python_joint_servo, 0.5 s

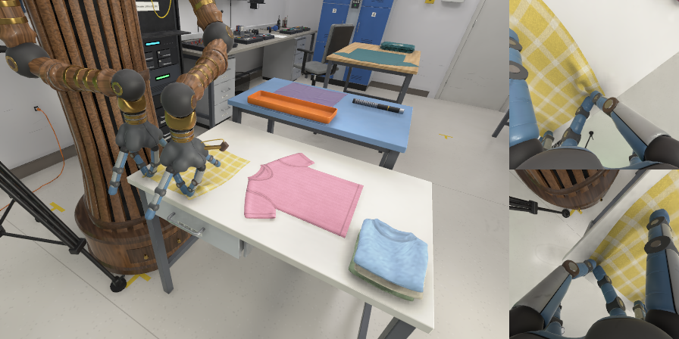R joints -2 -6 -26 100 -2 -95 5, 442 -31 720, 0 0 -100, 92 38 0, 0, tips 0 -8 180, 128 0 172, 0 9 180, -126 0 173. L joints 29 33 -82 78 32 -84 -110, 607 36 721, 0 0 -100, 92 38 0, 0, tips 0 4 181, 146 0 157, 0 -12 181, -146 0 158. Torso joints 478. Base. Camera 1191 -205 1231, -63 53 -57, 61 79 6
right.servo_j([-0.035, -0.099, -0.447, 1.753, -0.042, -1.663, 0.081])
right.gripper.move(0.000)
right.move_thumb(0.000, -0.008, 0.180)
right.move_index(0.128, 0.000, 0.172)
right.move_middle(0.000, 0.009, 0.180)
right.move_ring(-0.126, 0.000, 0.173)
left.servo_j([0.498, 0.570, -1.428, 1.357, 0.566, -1.468, -1.913])
left.gripper.move(0.000)
left.move_thumb(0.000, 0.004, 0.181)
left.move_index(0.146, 0.000, 0.157)
left.move_middle(0.000, -0.012, 0.181)
left.move_ring(-0.146, 0.000, 0.158)
torso.move(0.478)
base.move(0.000, 0.000, 0.000)

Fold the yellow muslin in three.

right.servo_j([-0.048, -0.094, -0.463, 1.797, -0.041, -1.713, 0.109])
right.move_thumb(0.000, 0.021, 0.159)
right.move_index(0.129, 0.000, 0.171)
right.move_middle(0.000, -0.031, 0.148)
right.move_ring(-0.120, 0.000, 0.175)
left.servo_j([0.560, 0.574, -1.463, 1.433, 0.567, -1.514, -1.905])
left.move_thumb(0.000, -0.014, 0.171)
left.move_index(0.141, 0.000, 0.161)
left.move_middle(0.000, 0.015, 0.165)
left.move_ring(-0.143, 0.000, 0.161)
